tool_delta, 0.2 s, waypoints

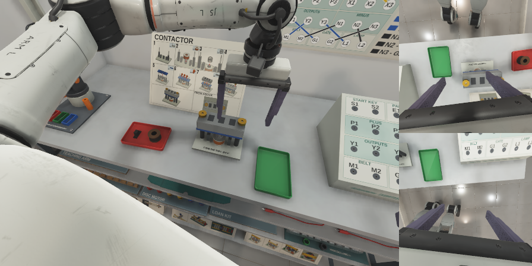R 370 278 35, 0 100 0, 87 0 -49, 128. L 125 339 351, 1 100 1, -98 0 21, 124. Base. Head 29 49. Camera 532, 0 76 65, 100 0 0

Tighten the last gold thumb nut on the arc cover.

R500500500 L537503471500500462504 B500500500 E500500
